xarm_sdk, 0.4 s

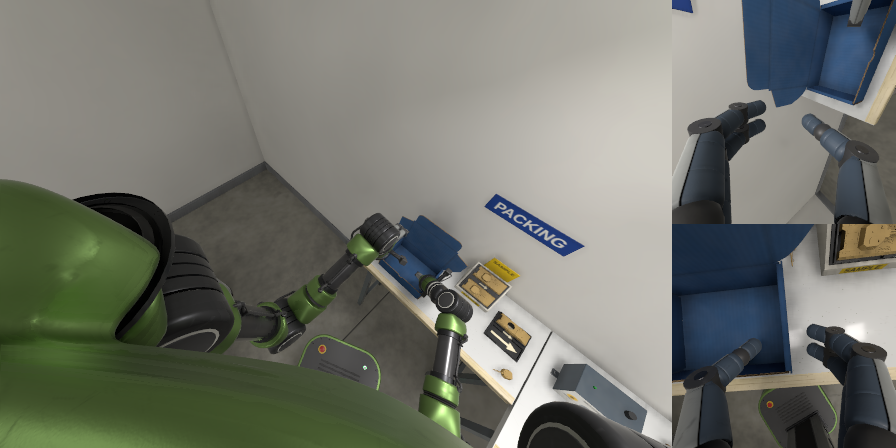R 476 -224 100, 41 -21 -89, -46 -89 0, 50, tips 0 -34 145, 12 33 146, -12 33 146. L 510 -39 299, 70 -36 -62, -54 29 -79, 39, tips 0 29 145, 12 -28 147, -12 -28 147. Base. Camera 98 24 964, 50 19 -84, 35 -94 0
right.set_servo_cartesian([476.2, -224.3, 100.5, -180.0, -27.7, -27.5])
right.set_gripper_position(335)
right.move_thumb(0.0, -34.0, 145.3)
right.move_index(11.5, 32.8, 146.4)
right.move_middle(-11.5, 32.8, 146.5)
left.set_servo_cartesian([510.1, -38.9, 298.9, -128.1, 0.4, -117.6])
left.set_gripper_position(266)
left.move_thumb(0.0, 28.7, 145.4)
left.move_index(11.5, -27.9, 146.7)
left.move_middle(-11.5, -27.9, 146.7)
base.move(0.0, 0.0, 0.0)

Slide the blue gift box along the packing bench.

right.set_servo_cartesian([475.7, -224.9, 100.3, -179.9, -27.7, -27.5])
right.set_gripper_position(338)
right.move_thumb(0.0, -33.8, 145.3)
right.move_index(11.5, 33.2, 146.5)
right.move_middle(-11.5, 33.2, 146.5)
left.set_servo_cartesian([540.3, -125.3, 316.7, -127.8, 0.0, -117.7])
left.set_gripper_position(268)
left.move_thumb(0.0, 28.7, 145.5)
left.move_index(11.5, -28.2, 146.8)
left.move_middle(-11.5, -28.2, 146.8)
base.move(0.0, 0.1, 0.0)
